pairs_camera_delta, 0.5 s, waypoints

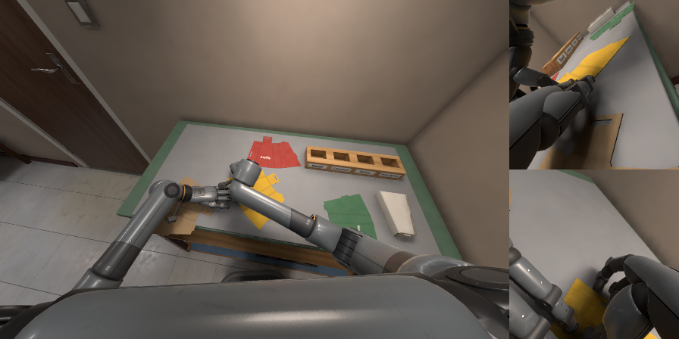R -68 50 735, 0 60 80, -31 -76 57, 28, tips 17 16 108, 27 79 109, 6 43 75, -13 40 66. L -157 149 704, 21 51 83, -94 34 3, 28, tips 58 -103 74, 33 -142 97, 6 -153 101, -22 -143 97. Base. Camera 632, 0 -59 -81

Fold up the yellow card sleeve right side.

R: position x=+3 y=+4 z=-4 rotation rx=-0.4 ry=+0.1 rz=-0.1 grip=-1 thumb thumb_x=+0 thumb_y=+0 thumb_z=+0 index index_x=-1 index_y=-4 index_z=+0 middle middle_x=+0 middle_y=+0 middle_z=+0 ring ring_x=+0 ring_y=+0 ring_z=-1 | L: position x=-3 y=+9 z=+8 rotation rx=-2.0 ry=-3.0 rz=+2.3 grip=-15 index index_x=+0 index_y=+2 index_z=+3 middle middle_x=+0 middle_y=+18 middle_z=+17 ring ring_x=+0 ring_y=+2 ring_z=+3 | base forward=+0 left=+0 turn_left=+0.0
